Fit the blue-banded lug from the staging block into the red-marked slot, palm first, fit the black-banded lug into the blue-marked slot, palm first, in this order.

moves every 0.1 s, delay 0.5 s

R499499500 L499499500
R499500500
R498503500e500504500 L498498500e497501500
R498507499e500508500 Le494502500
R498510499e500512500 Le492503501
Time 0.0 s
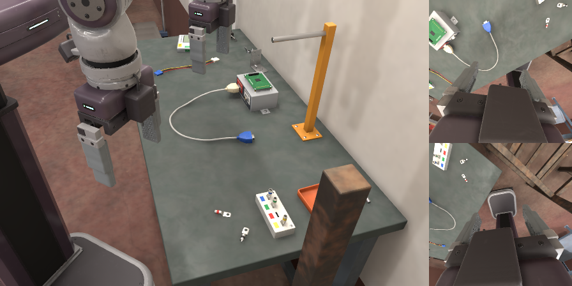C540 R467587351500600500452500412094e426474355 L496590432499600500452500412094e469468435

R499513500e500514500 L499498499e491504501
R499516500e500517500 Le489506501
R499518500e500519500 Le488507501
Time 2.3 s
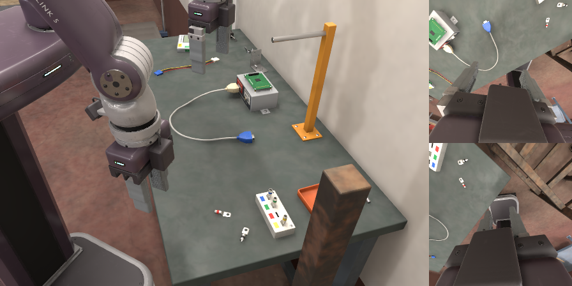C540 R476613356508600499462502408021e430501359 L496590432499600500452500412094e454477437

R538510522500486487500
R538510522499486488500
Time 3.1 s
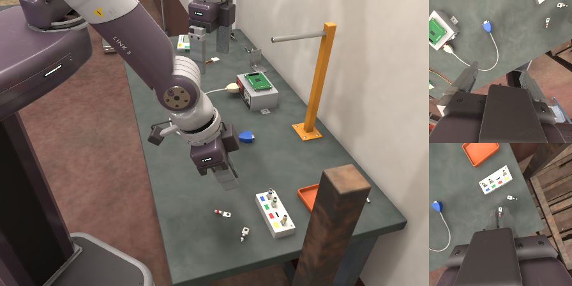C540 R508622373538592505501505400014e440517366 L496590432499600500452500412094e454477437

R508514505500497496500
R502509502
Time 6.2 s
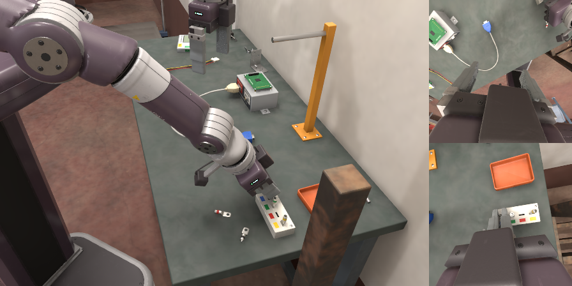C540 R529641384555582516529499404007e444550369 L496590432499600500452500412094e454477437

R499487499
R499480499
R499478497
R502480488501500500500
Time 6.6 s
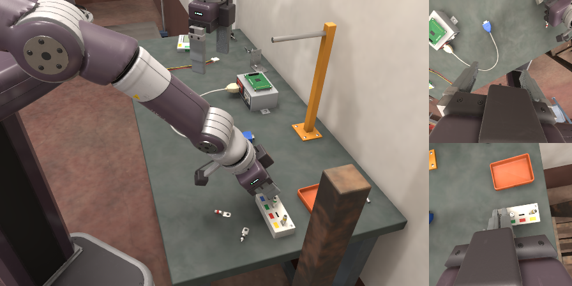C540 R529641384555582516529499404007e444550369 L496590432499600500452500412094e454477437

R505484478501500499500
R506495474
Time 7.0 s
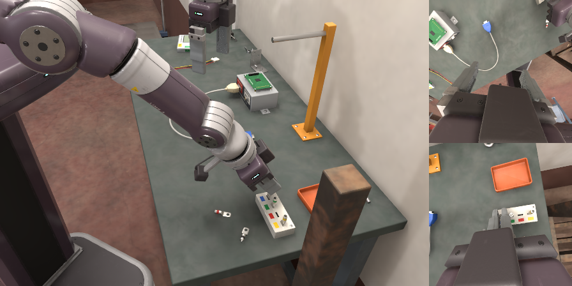C540 R529637384555582516529499404007e444546369 L496590432499600500452500412094e454477437

R501513494
R499509499
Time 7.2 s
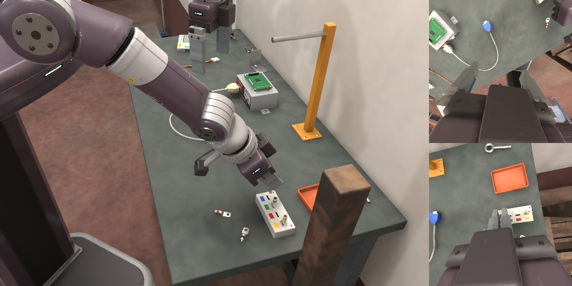C540 R530632381555582516529500404007e443542366 L496590432499600500452500412094e454477437

R498504500
hold
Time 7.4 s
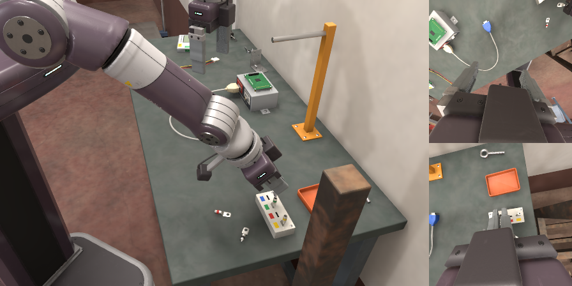C540 R531631376555582516529500404007e443543364 L496590432499600500452500412094e454477437

R498500499
hold
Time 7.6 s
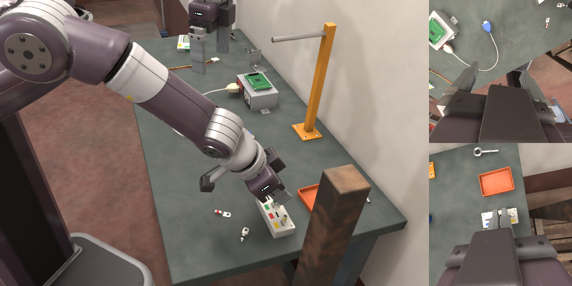C540 R533635373555582516529500404007e443548362 L496590432499600500452500412094e454477438

hold
R499499500
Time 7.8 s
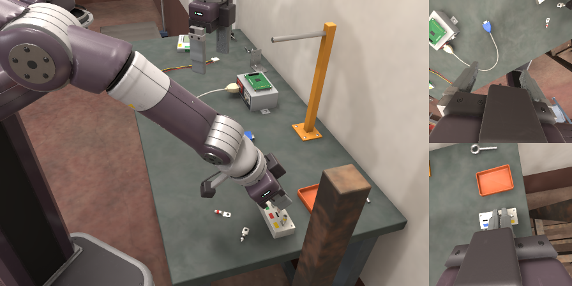C540 R533637373556581516529499404007e443549362 L496590432499600500452500412094e454477438

hold
hold
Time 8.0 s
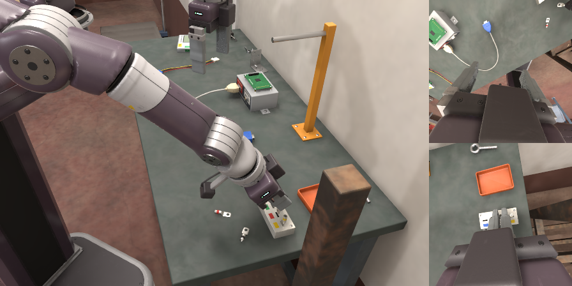C540 R533637373556581516529499404007e443550362 L496590432499600500452500412094e454477438

R498500500
R498501500500499499500
R498501500
R499501500
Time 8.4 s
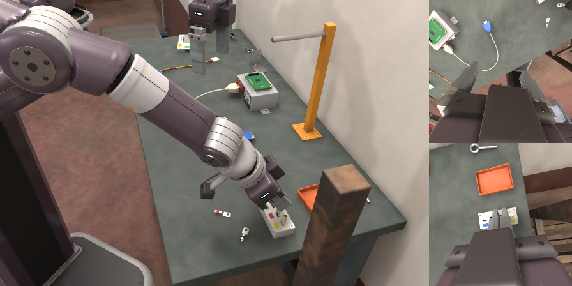C540 R533637373556581516529499404007e443550362 L496590432499600500452500412094e454477437

R499502500
R499503499
R499503499
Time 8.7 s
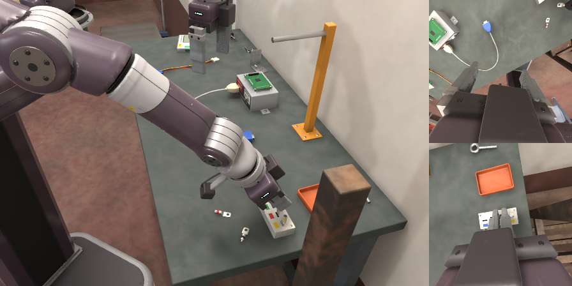C540 R532637373556581516529499404007e443550362 L496590432499600500452500412094e454477437

R498504500
R498504500
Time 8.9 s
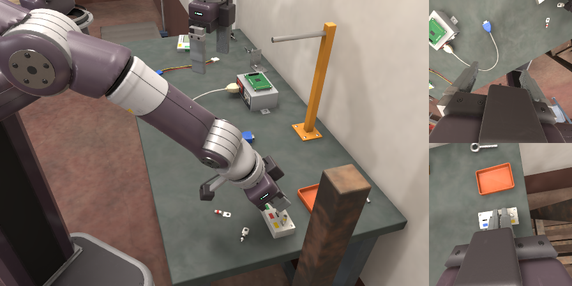C540 R532638373556581517529499404007e443551362 L496590432499600500452500412094e454477437

R499503500
R499501500
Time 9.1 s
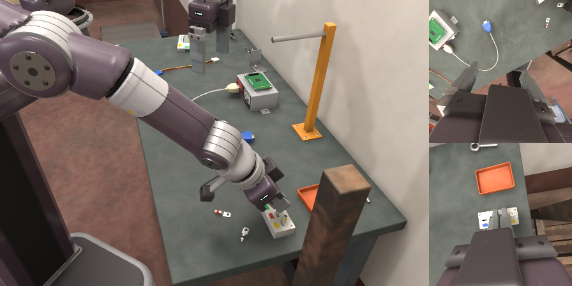C540 R532639373556581517530499404007e443552362 L496590432499600500452500412094e454477437

hold
hold
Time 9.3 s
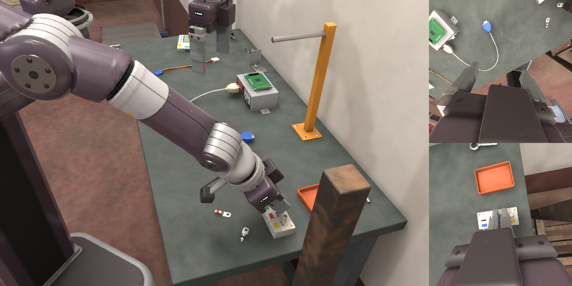C540 R532640373556581517529499404007e443553362 L496590432499600500452500412094e454477437

R499499499500500500510
R499499499500500500507
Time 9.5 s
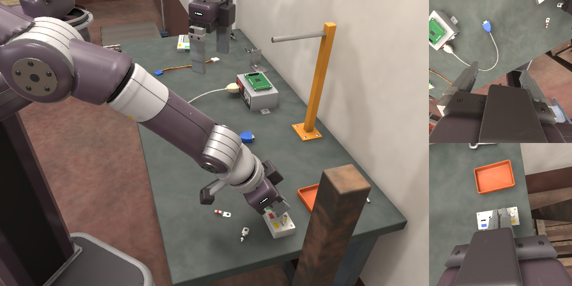C540 R532641373556581517529499404007e443554362 L496590432499600500452500412094e454477437

R498499500
hold
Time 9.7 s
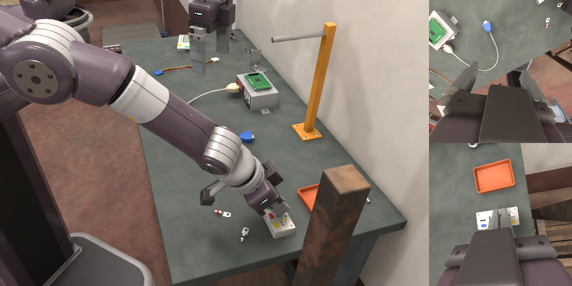C540 R532641373556581517529499404007e443554362 L496590432499600500452500412094e454477437

hold
hold
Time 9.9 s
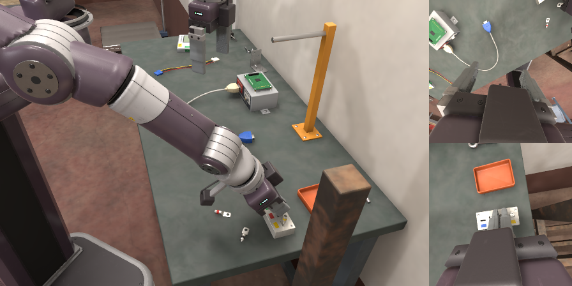C540 R532641373556581517529499404017e443554362 L496590432499600500452500412094e454477437

R499491499
R498483499
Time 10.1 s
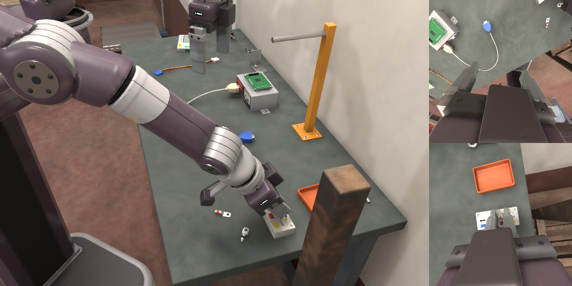C540 R532641373556581517529499404014e443554362 L496590432499600500452500412094e454477437

R495478497497500497500
R491478494493500494500
R486485492489500492500
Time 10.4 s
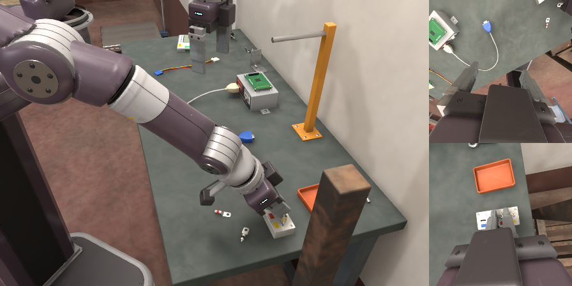C540 R532641373556581517529499404014e443554362 L496590432499600500452500412094e454477437

R485493490486498491500
R490498493481487493500
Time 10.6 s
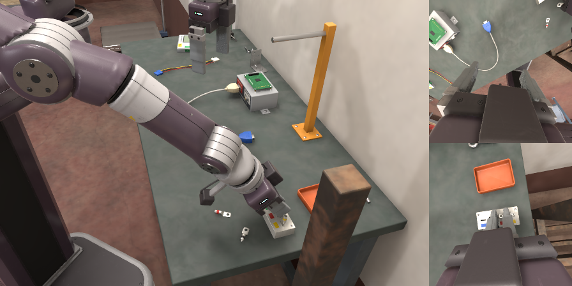C540 R532640373556581517529499404014e443553362 L496590432499600500452500412094e454477437

R496499497476475496500
R498499499471467498500
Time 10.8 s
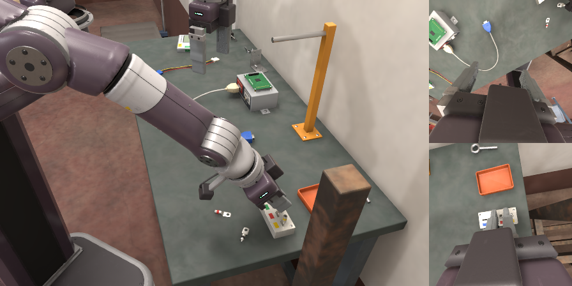C540 R531635372559580514529495405014e440546363 L496590432499600500452500412094e454477437

R498499499467464498500
R498499500466462497500e501500500 Le499500500
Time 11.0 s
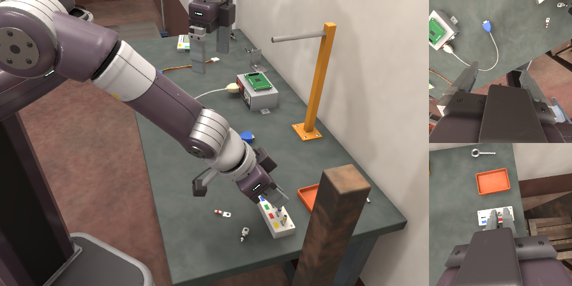C540 R528632370564577507529485406014e437543364 L496590432499600500452500412094e454477438

R498499500467462497500
R499499499467462497500e501500499 Le500502500
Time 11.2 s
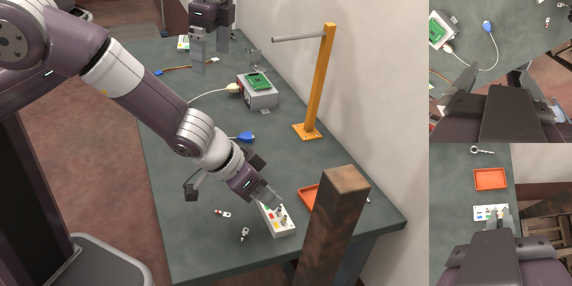C540 R527632369566575504540469414014e436543364 L496590432499600500452500412094e454478437

R499498499467462498500
R499499499467463498500
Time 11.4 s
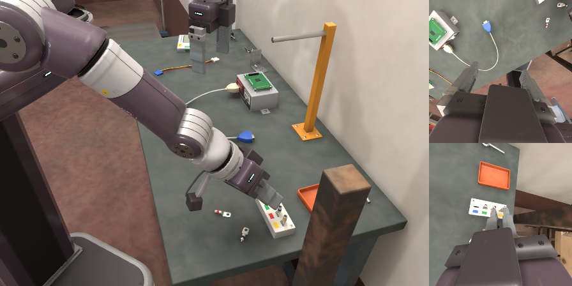C540 R527632369566575504555456429014e436543364 L496590432499600500452500412094e454478437

R499499500467463497500
R498499500467463497500
